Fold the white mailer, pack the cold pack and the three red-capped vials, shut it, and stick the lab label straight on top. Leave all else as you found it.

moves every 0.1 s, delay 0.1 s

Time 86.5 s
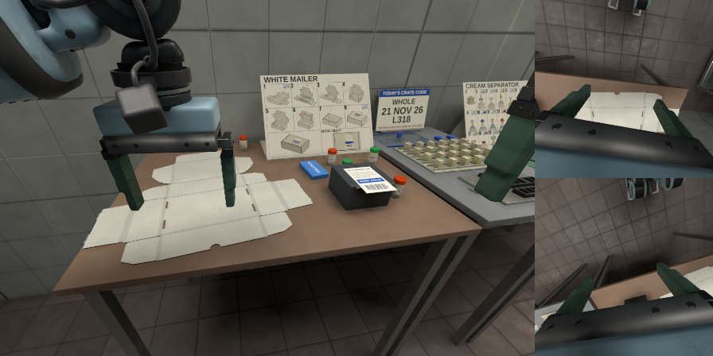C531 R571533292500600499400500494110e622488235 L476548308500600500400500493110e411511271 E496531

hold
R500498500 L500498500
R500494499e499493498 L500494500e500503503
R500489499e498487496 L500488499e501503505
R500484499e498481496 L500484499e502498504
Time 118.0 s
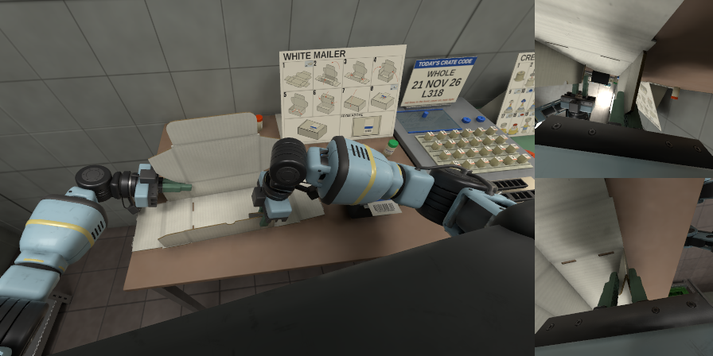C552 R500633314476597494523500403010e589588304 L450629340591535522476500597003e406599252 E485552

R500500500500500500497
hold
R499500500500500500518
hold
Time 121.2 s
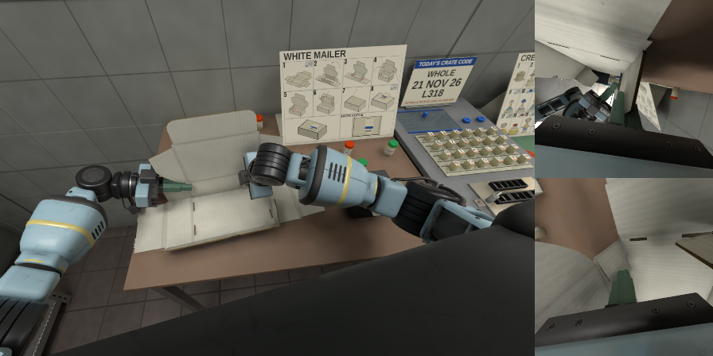C552 R491631344471585544520550416000e581594302 L451629340591534522476500597003e406599252 E485552

R525472478502500499500
R529472478503501498500
R533481480505501497500
R538493482506501496500
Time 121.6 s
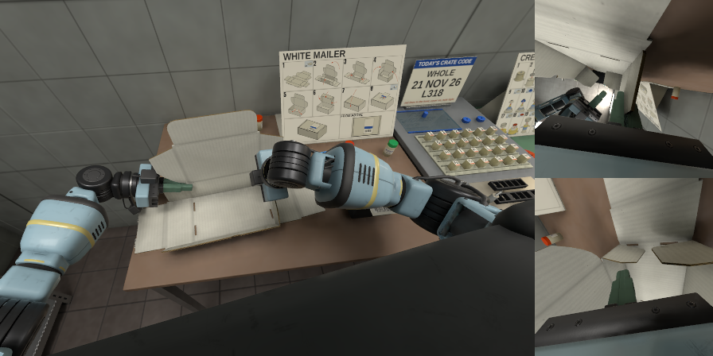C552 R502620335473583548520554418000e592592301 L451629340591534522477500597003e406599252 E485552

R542504483507500495500
R543509483507499495500
R544511483507499495500
R544512484508500495500e541489478
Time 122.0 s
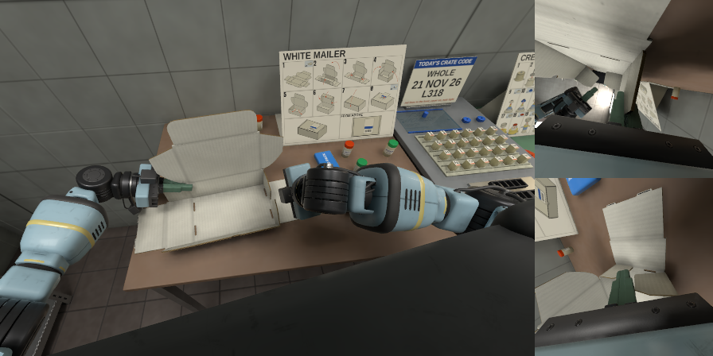C552 R521623328478579557525561424000e609590293 L451629340591534522477500597003e406599252 E485552

R544512484508500494500 L499499501500500499500
R544512483508500494500 L498498502497500497500
R536518483508500496500 L498497502496501495500
R524528484508499498500 L498496502496501495500
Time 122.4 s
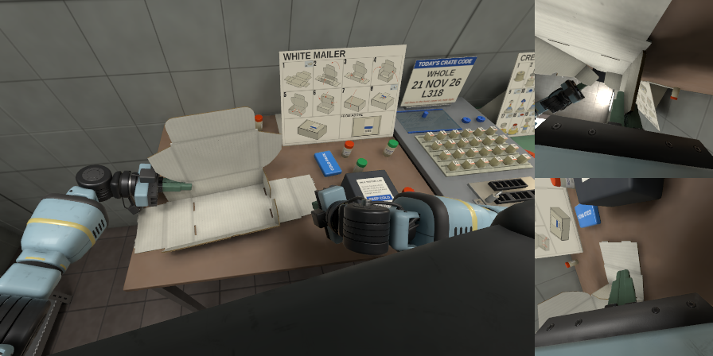C552 R539629320484573566529568432000e625585282 L450628340593532520477505597003e407598254 E485552

R512531490506500500500 L498496503496500495500
R503525499503500500500 L497497503495500494500
R499516504 L498497502496500495500
R499507503
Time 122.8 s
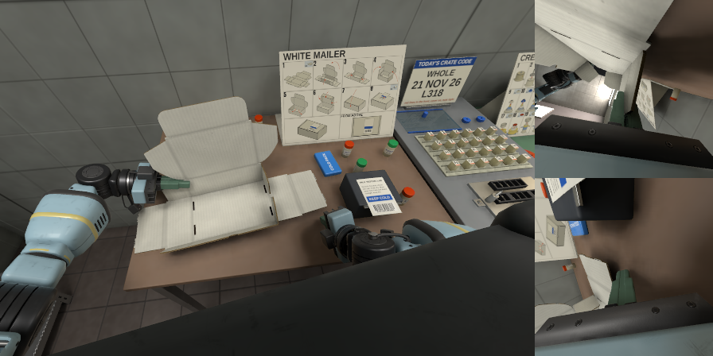C552 R542639319484569570530571437000e627587277 L449627341595526518478514596003e409596257 E485552

hold
hold
R500500500
R498500510501500500500
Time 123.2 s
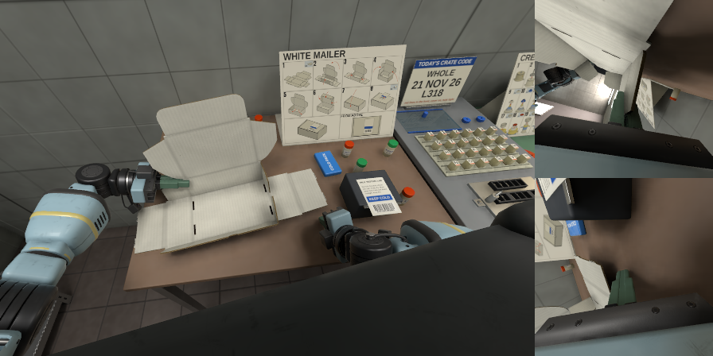C552 R542640319484569570530571436000e627588277 L449627341595526518478514596003e409596257 E485552

R495500526504500501500
R491494528509499502500 L500502501501500501500
R487485513513499503500 L501504501500500503500
R482478501516500504529 L503504500499500504500
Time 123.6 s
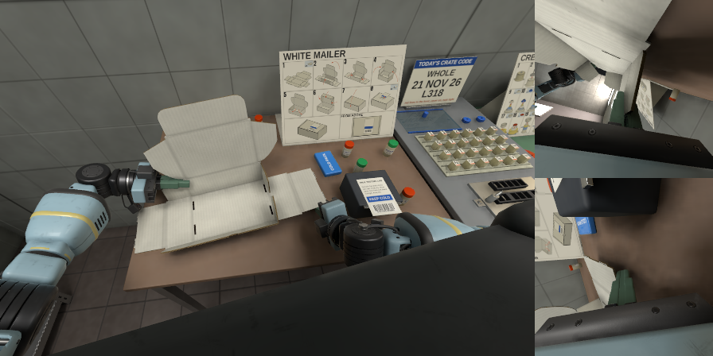C552 R539638327482562576529577444000e625588278 L449627342594528518477514596003e409596257 E485552

R478475496518500505500e486516499 L504505499499501505500
R476479496518499503540 L504504500499501504500
R476487498518498501540 L502502500500501502500
R474492498517498498540
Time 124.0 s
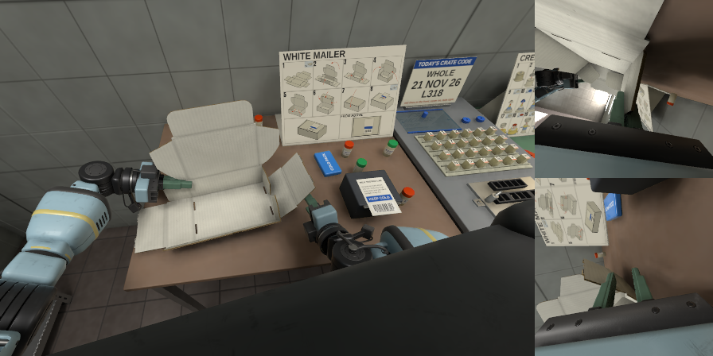C552 R529629326478537591525592469043e617597277 L450629342592534518476514596003e408596257 E485552

R472490498517497494529 L501500498501501501500
R471489498515497491521 L501500497503501501500
R471492498513497489500 L501500497505501501500
R471496498512497488505e471512509 L501500497507500502500
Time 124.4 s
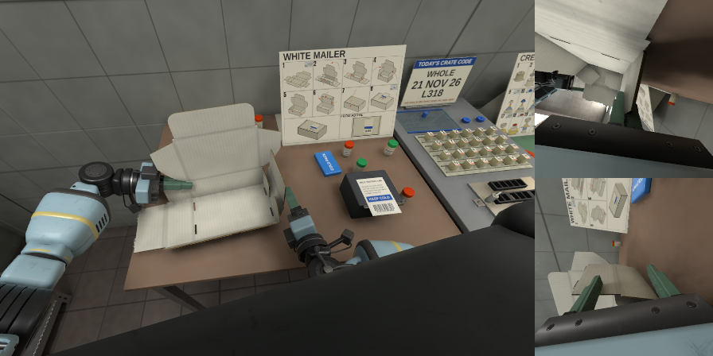C552 R516625325477517596536593492078e605606278 L450629341592534519476510597003e407597255 E485552

R471498498511498486500 L501500496509500503500
R475499506509498487496 L501500496507501502500
R481501520504498490500
R487502529500499490500
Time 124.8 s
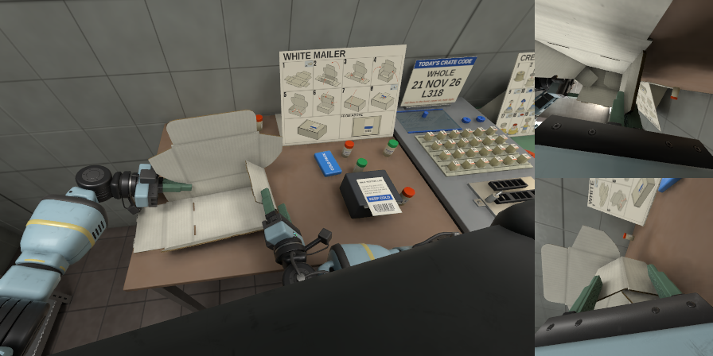C552 R506624329477508597552585505079e595608283 L450629340591534522476500597003e406599252 E485552

R490502528499499489500
R492503520499498487496
R494504510499498484500e494492512
R496505502499498483495e495493511 L502500499500501500500
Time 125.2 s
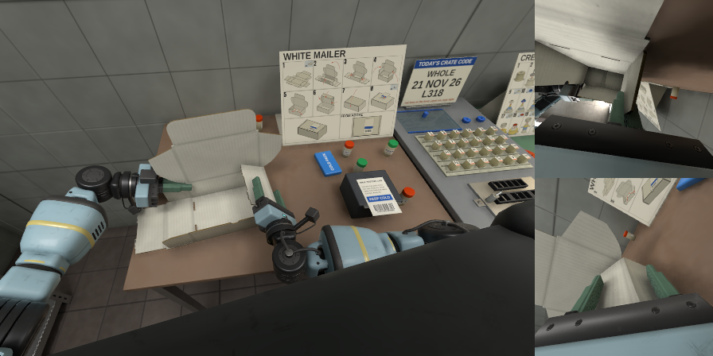C552 R502625337476513596568573506075e591605288 L450629340591534523476500597003e406599252 E485552

R496505500498497482500
R497505499497497482495
R497505499496497482500
R498506499495497482493
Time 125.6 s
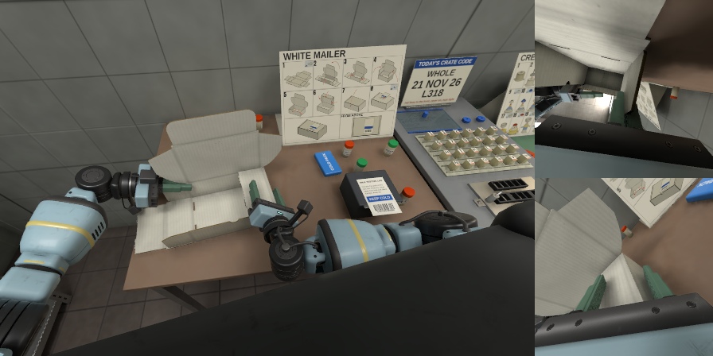C552 R501626337477522595584553508066e590603291 L450629340591534523476500597003e406599251 E485552

R499508499494496482500
R499507499493496483494
R500508499492496484500
R501507500491495485490
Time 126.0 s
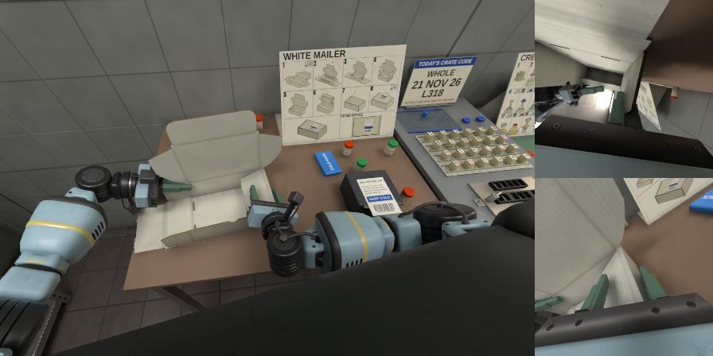C552 R501629336477536590594532511054e589600295 L450629340591535522476500597003e406599252 E485552

R502507500490494485490
R501505501490494485492
R502506500489495485500
R503506499488495486493
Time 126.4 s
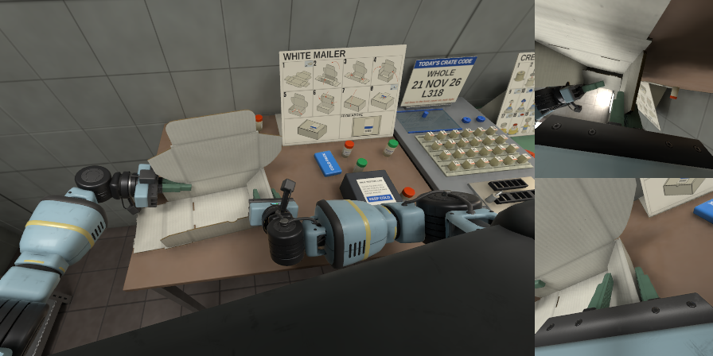C552 R501632336478553582598513518039e590595299 L450629340591535523476500597003e406599252 E485552

R504508497487496487500e497487511
R505509494485497489494
R505511491483497491496
R505513491482498492500
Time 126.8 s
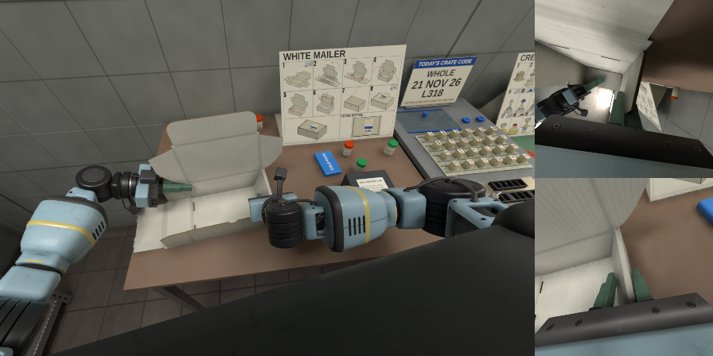C552 R503635334483572568597501523029e589591302 L451629340591535522477500597003e406599252 E485552

R505512494485500495500
R503506497492500498500
hold
hold
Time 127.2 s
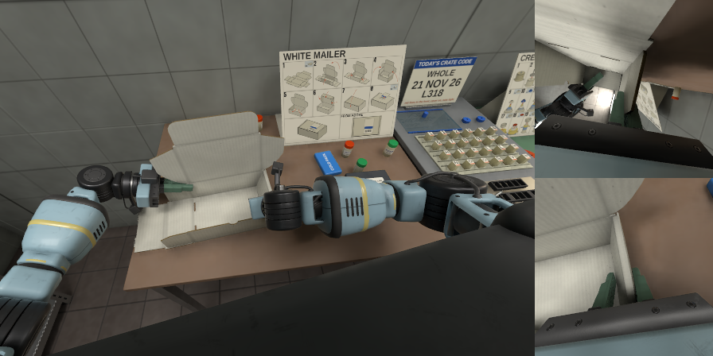C552 R504638332485581557597500524030e589590303 L451629340591535521477500597003e406599252 E485552

R500500500500500500500 L500500500
hold
hold
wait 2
R503502500497500499490 L499500500
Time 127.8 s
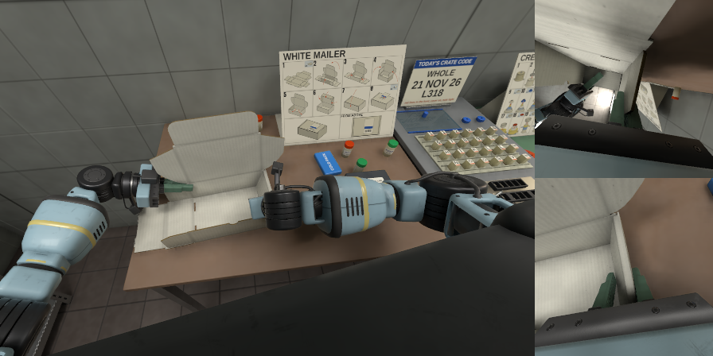C552 R504638332485581557597501524029e589590303 L451629340591535522477500597003e406599252 E485552

R506504499495500498490
R505504499496501498490 L498500501
R504504499498501498490
R503504499499500498490
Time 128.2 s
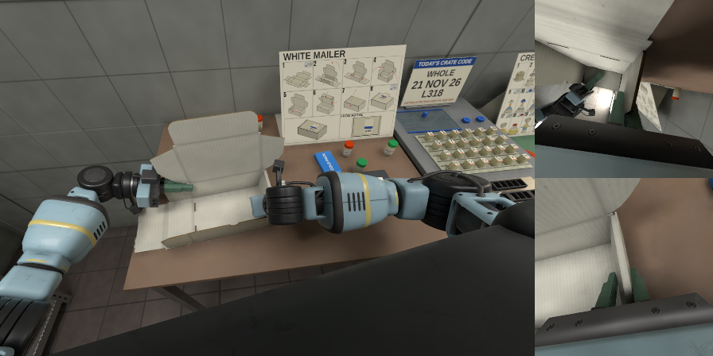C552 R505638332485583554597502524022e590589303 L451629340591534521477501597003e406599252 E485552

R502504499499500497490
R502505499499500497490
R501504499499500498491
R500504499499500498493
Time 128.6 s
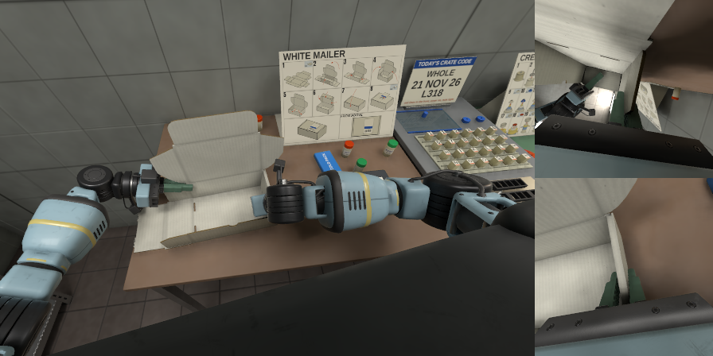C552 R505638332486583554597501524012e590589304 L451629340591534521477501597003e406599252 E485552

R500504499499500498494
R499504499499500499495
R499504499499500500495
hold
R499505499499500500505 L500500500501500500519
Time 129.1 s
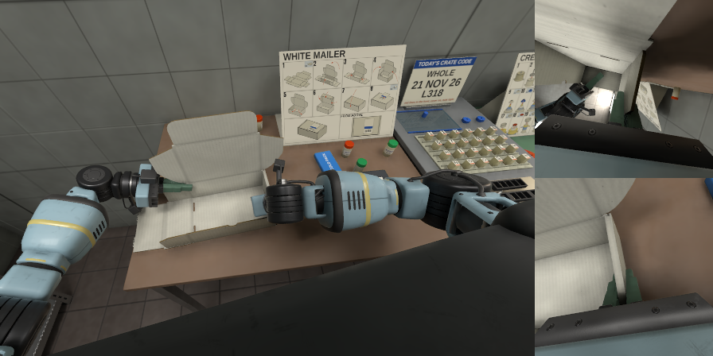C552 R506638332487583554597500523009e590589304 L451629340591534522477501597003e406599252 E485552

R499507499
R500511500
R500513500
R500514500499500500490 L497500501
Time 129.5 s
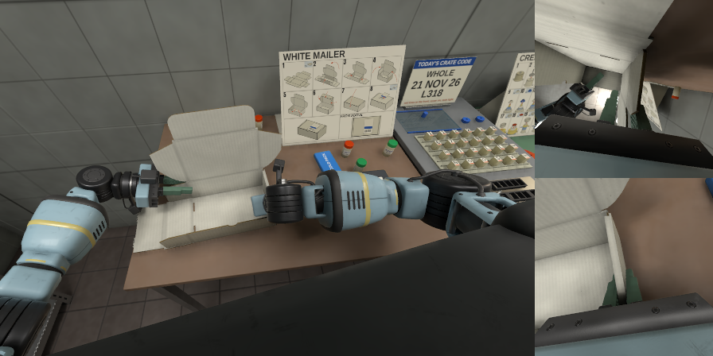C552 R505639333487584553597500524009e590589304 L451629340591534522477500597022e406599253 E485552

R500510500 L480493498500499504500
R500506500 L460486494500499508500
R500505500 L451482491500500509500
L454484492500500509493
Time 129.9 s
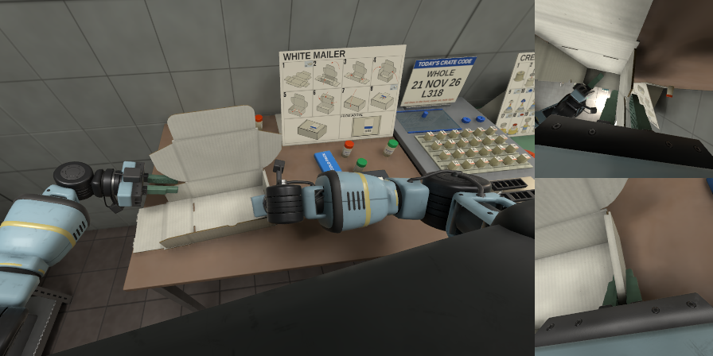C552 R506639332487584553597500524009e590589304 L437624337588542523476498597022e398595249 E485552

L470494502502499510500
L488505511504499510491
L497511515504500509500
L498511515505500509500
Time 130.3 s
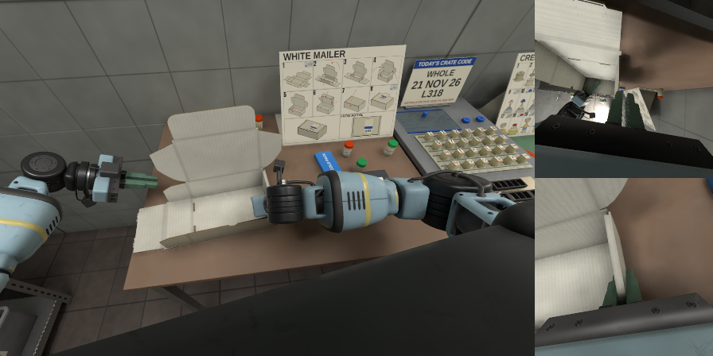C552 R505639332487584553597500524009e590589304 L428624340581553525476490597007e395591250 E485552

L502513510505499510500
L508515503506498510493
L511516500506498510500e495507487
L510515498506498509500
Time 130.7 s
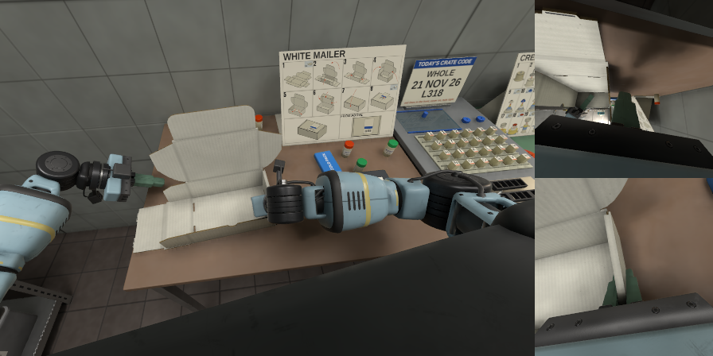C552 R506639332487584553597500524009e590589304 L431630342571562532477478595000e395593248 E485552

L508510488508497510500
L508505477510497511500
L508500473511496511500
L511500475510496511500
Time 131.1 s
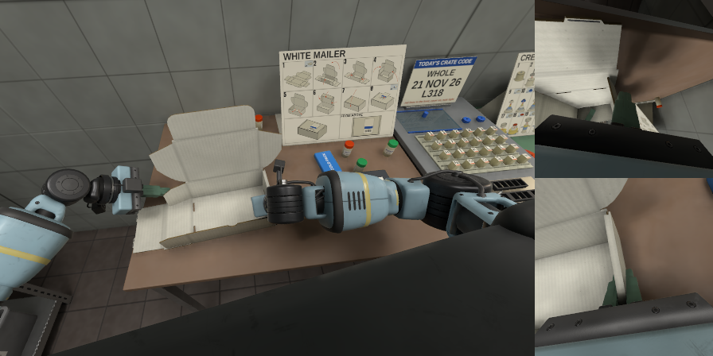C552 R505639332486584553597500524009e590589304 L434633334559568544478461589000e389596234 E485552

L515501479509496511500
L519500484508496512500
L524499489504494513500
L529498494501493513500
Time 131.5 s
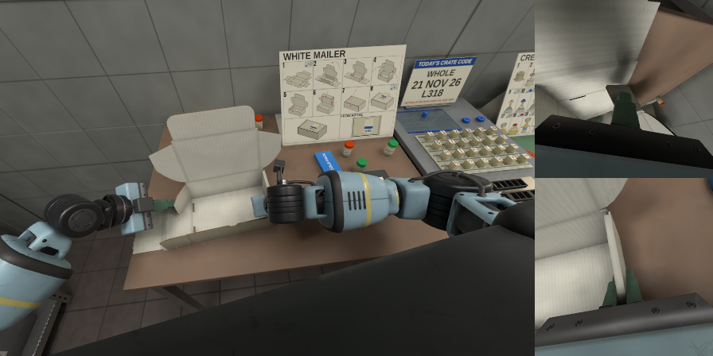C552 R506639332486584553597500524009e590589304 L443632327542571556480447583000e387598227 E485552

L533498504498492512500
L534498515496492511500
L530499526497494509500
L523499532498496507500
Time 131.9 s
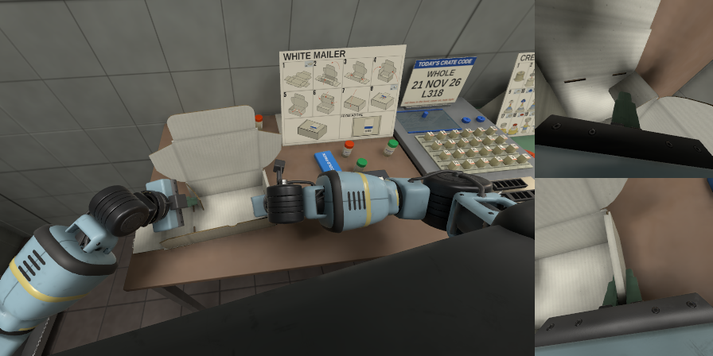C552 R505639332487584553597500524009e590589304 L457631332524579557480447582000e399603240 E485552

R500505500500500499500 L513500526498497505500
L503498512499498503500
L495489490498499501500
L489478473497499500500
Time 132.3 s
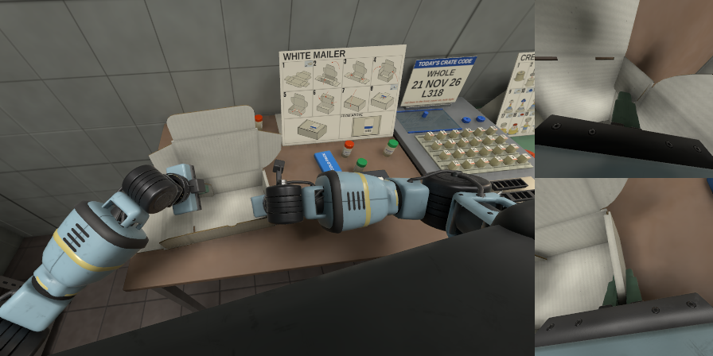C552 R505639332487584553597500524009e590589303 L459629337518581556480448583000e404602247 E485552

L485475465499499502500
L483478463501499503500
L484487460
L485495457499500501500
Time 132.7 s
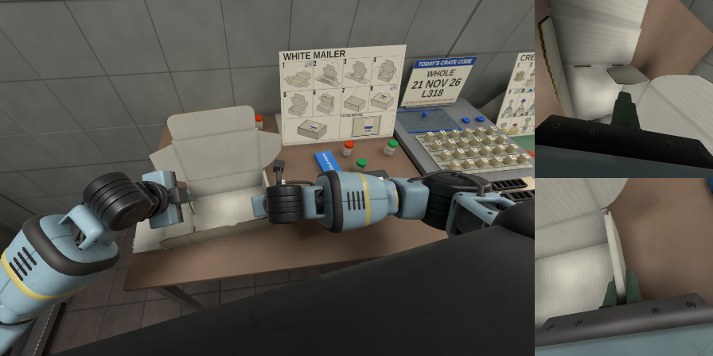C552 R505639332487584553597500524009e590589304 L453620321515582556480447582000e394600238 E485552

L486501454498499501500
L487502454
L488502454498500500500
L488506458498500500500
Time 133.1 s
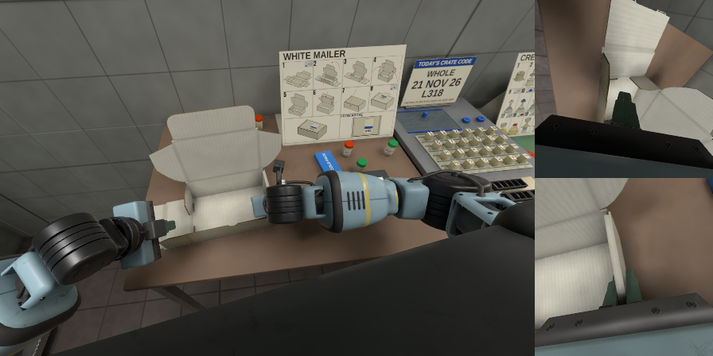C552 R505639332487584553597500524009e590589304 L447620301514583554479449583000e385597222 E485552

L491523474
L494537495499500500500
L494528520
L495509539
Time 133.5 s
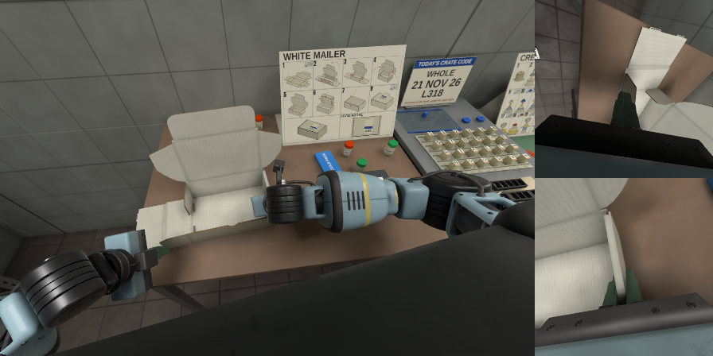C552 R506639332487584553597500524009e590589304 L444631297514584553479450584000e383598214 E485552

L505498544
L518499541
L530499533
L538500523
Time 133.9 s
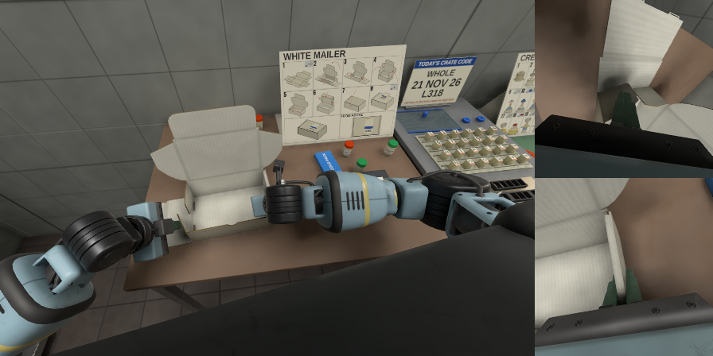C552 R506639332488584554597500523009e589589304 L450631314514584553479450584000e392602230 E485552

L542500505
L540500490
L526500487
L510499491
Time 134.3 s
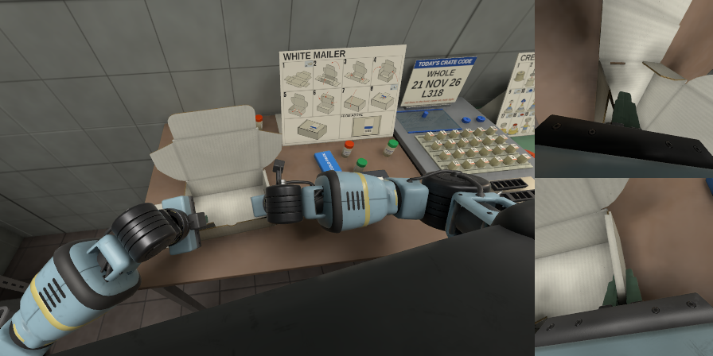C552 R505639332487584553597500524009e589589304 L466630313514583553479450584000e402607236 E485552

L492488501502499502500
L479476507505498505500
L470475500506497507500
L465483488505497508500
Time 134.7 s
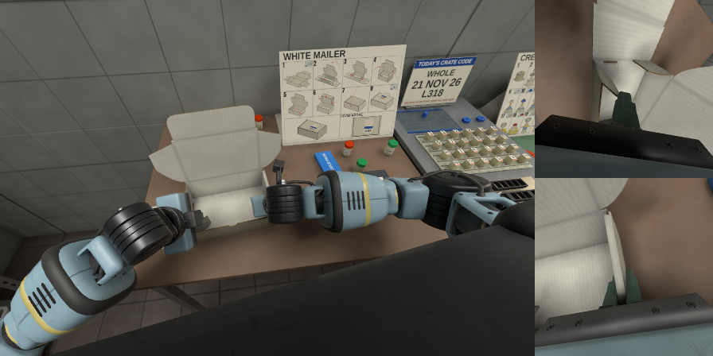C552 R505639332487584553597500524009e590589304 L458622313507581559481444580000e398604236 E485552

L462497480504498509500
L460507477503499510500
L460512476503500510500
L460512476503500510500
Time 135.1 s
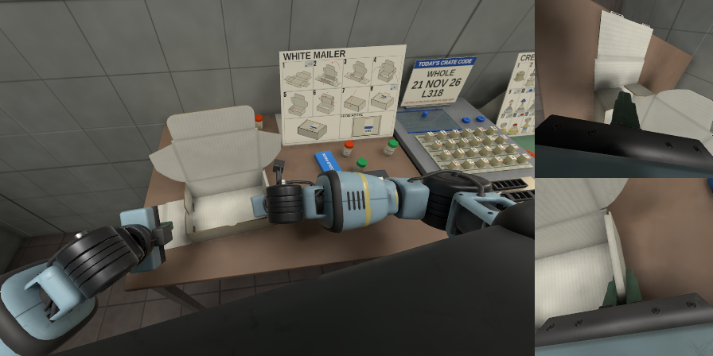C552 R505639332487584553597500524009e590589304 L441623304495578563488437577000e386599223 E485552

R501504499499501502500 L459512475503499509500
R501504500499501504500 L462514476504499509500
R501504500499500504500 L474522479505499507500
R501504500499500504500 L488530484506499505500
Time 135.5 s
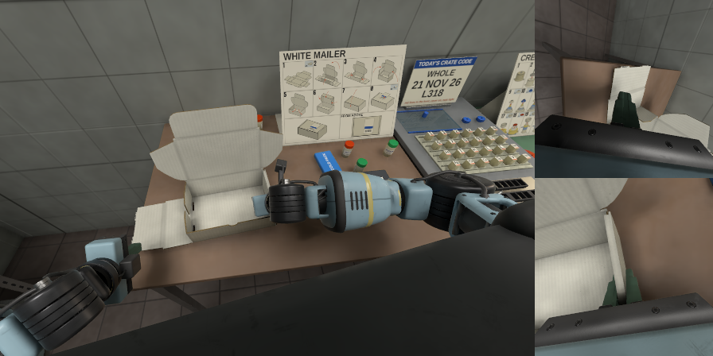C552 R506639332484584552597504524009e592589303 L426630293484572567496431573000e377591206 E485552

R501504500498500505500 L496529493
R501504500498500505500 L498522502
L499512504
L500505502500500500500
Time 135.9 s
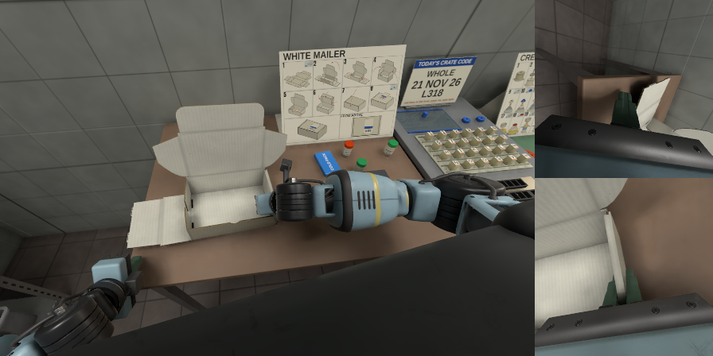C552 R506638332479583551597510524009e594589302 L425640292483570570497429570000e379593201 E485552

hold
hold
L497499516503500501500
L495498529506500501500
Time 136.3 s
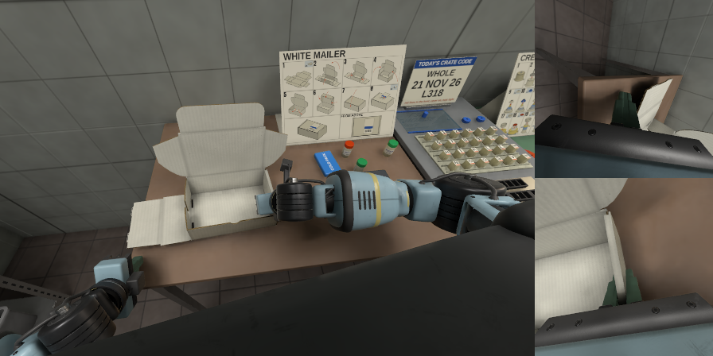C552 R506638332479583551597510524009e595589302 L425640295482568571497427569000e379594203 E485552

R500505499500500497500 L502490525511500503500
R500504499501500494500 L512480513516500504535
R499504499501500493500 L520475506517500504500
R499504499501499494500 L524476507515501504540
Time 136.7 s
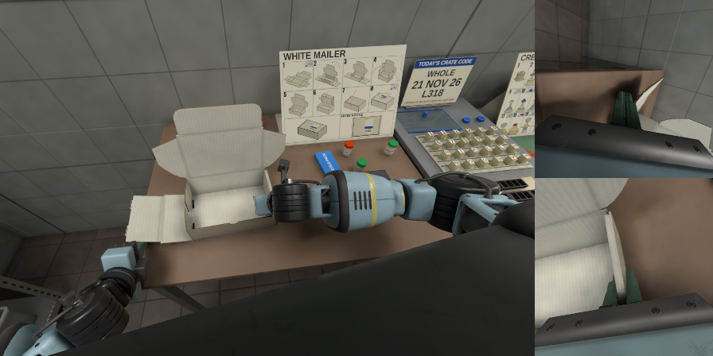C552 R506639332485584553597503523009e591589303 L429633302479551583501415553015e384599204 E485552

L525484509513502507540
R499504499500498498500 L524490512512502509540
L525493519510503512533
L526491526507505516525
